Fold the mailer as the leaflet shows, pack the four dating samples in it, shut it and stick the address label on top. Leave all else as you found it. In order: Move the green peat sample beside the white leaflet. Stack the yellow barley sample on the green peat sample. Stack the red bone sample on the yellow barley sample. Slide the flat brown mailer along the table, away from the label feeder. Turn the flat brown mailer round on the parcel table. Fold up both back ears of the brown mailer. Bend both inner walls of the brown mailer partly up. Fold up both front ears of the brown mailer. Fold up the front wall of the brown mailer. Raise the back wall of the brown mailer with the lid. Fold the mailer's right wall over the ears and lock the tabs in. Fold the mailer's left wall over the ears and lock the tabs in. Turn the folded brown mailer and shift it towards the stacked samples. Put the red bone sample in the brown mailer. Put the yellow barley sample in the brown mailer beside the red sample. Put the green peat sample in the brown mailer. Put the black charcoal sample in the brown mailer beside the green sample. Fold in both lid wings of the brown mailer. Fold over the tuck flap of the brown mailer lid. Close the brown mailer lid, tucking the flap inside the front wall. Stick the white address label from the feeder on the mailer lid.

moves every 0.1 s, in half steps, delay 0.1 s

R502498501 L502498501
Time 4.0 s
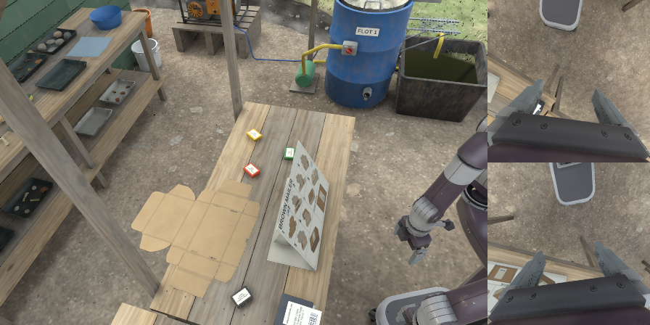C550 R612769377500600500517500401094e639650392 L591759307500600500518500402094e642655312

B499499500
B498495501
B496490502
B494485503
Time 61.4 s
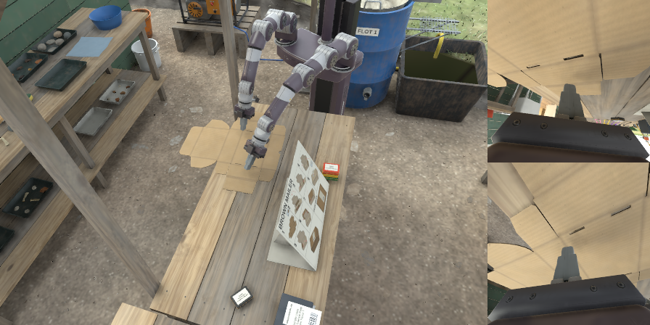C550 R475814570486596477585500448000e505712630 L479813504457579457570500429000e548736574

hold
R499498502
hold
hold
hold
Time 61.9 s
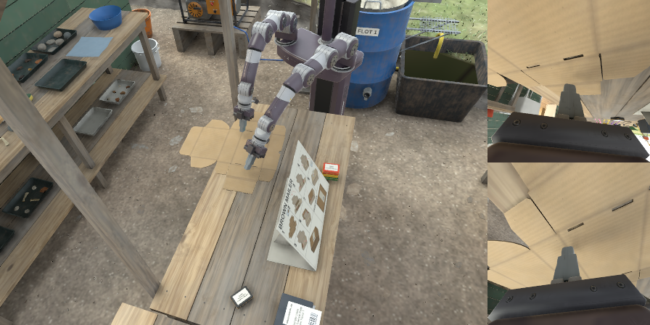C550 R474814569486596476585500448000e505713630 L479813504456579457570500429000e548737573

L502496505
hold
hold
hold
R504514502 L504514502
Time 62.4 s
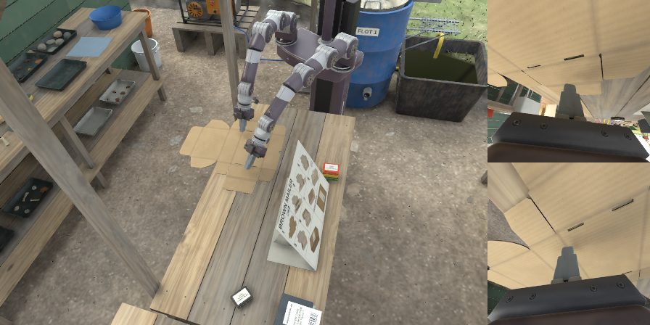C550 R474814569486596476585500448000e505713630 L479813504456579457570500429000e548736574

R507530504 L504528502
R507534504 L504530502
R505528503 L504522502
R504514505 L503510504
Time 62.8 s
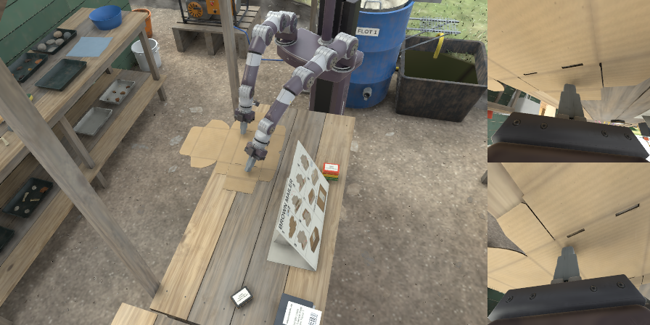C550 R475820569486596476585500448000e505717629 L479818504457579457570500429000e548741573

hold
L501502503
hold
R506510506 L503502504
R515508510504500497500 L517504511501500498500
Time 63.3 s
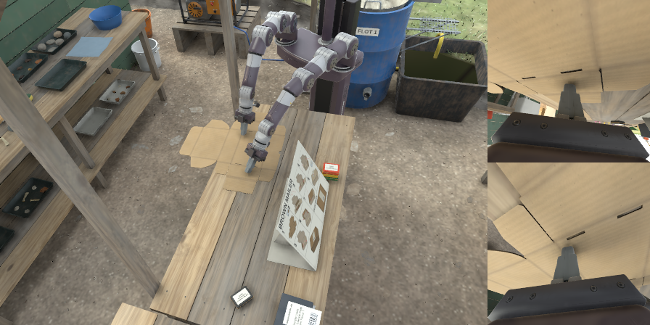C550 R475820569485596476585500448000e505717629 L479819504456579457570500429000e548743573

R526508519506500497500 L534508521505498496500
R538508530507500495500 L549508531509496491500
R546508537508500493500 L558508539510496490500
R547508539510498494500 L561510543510496490500
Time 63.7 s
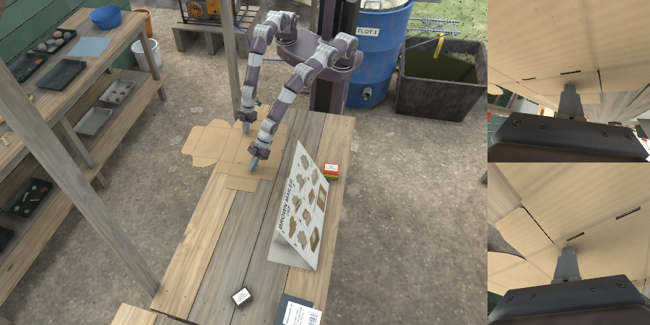C550 R479820572487597478585500448000e506715629 L484819507459581458571500430000e549734573

R543508542510498494500 L558510543513496489500
R540508543509500496500 L559510546513494489500
R536508543510500494500 L559510546513494489500
R528508540507500495500 L553510540511496488500
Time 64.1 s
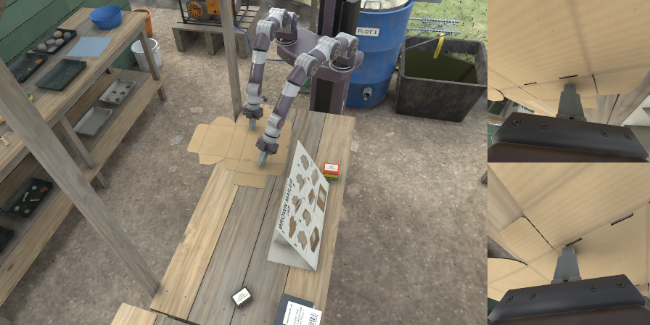C550 R488820579490598484585500448000e510711629 L496819515465585462573500432000e551723574

R522508535506500497500 L544510536510498490500
R514508524 L528508524
R507508513504500497500
hold
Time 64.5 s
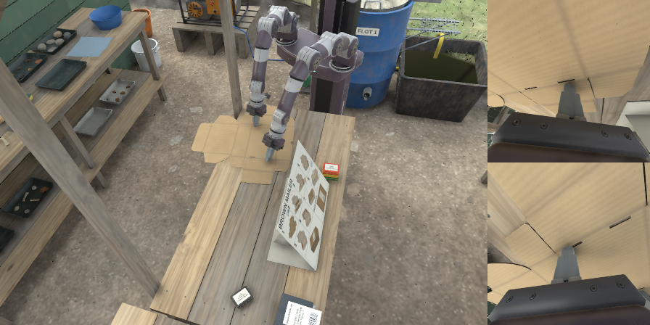C550 R492821585492599487585500448000e511708630 L504820521469589466575500433000e553717575

hold
R507508517 L515508518505498496500
R511508529503500499500 L524510531508496493500
R515508540504498497500 L535510544510496490500
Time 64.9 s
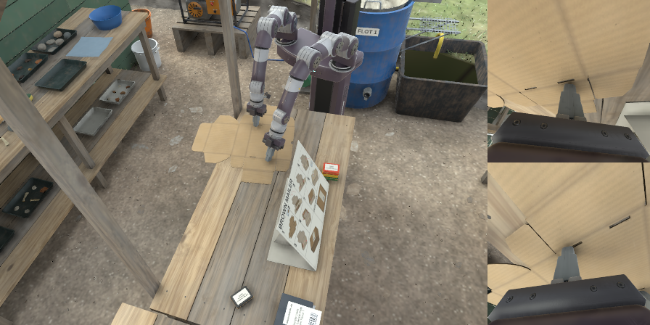C550 R492821586493599488585500448000e511708631 L504820522470590467575500434000e553716575

R518508546506498497500 L544512554513496489500
R517508548 L550512555513496489500
R518508546505498498500 L553510554514496487500
R518508542506498497500 L556510551516494488500
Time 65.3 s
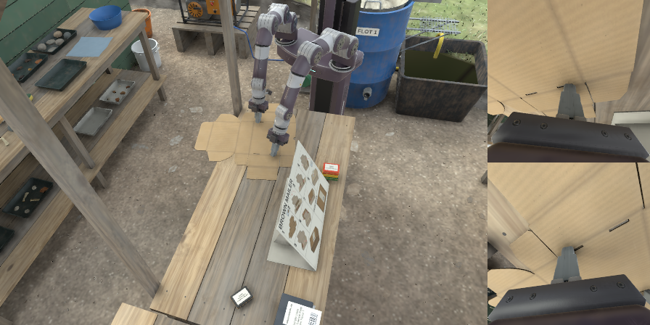C550 R495821593494599489586500449000e511704633 L512820530477593472577500436000e554711577

R517508539 L557510550516494488500
R519508536506498497500 L562512545515496490500
R523508529 L566512541513496489500
R528508520505498498500 L568512535514496487500
